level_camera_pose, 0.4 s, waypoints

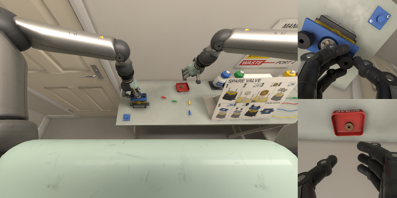R 275 510 475, 3 93 36, -99 6 -9, 35, tips 0 -27 145, 23 25 146, 0 26 147, -23 25 146. L -108 540 338, -1 100 -1, -89 -1 -45, 21, tips 0 18 144, 23 -6 143, 0 -21 147, -23 -7 143. Base. Head 0 60. Camera 679, 0 87 50, 100 0 0
R569627369503593536401506491035t500500500i500500500m500500500r500500500 L473635335499600499411499455021t500500500i500500500m500500500r500500500 B500500500 E500500

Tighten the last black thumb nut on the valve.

L473635335500600500409500541006t500490497i500496501m500513496r500496501 E499499
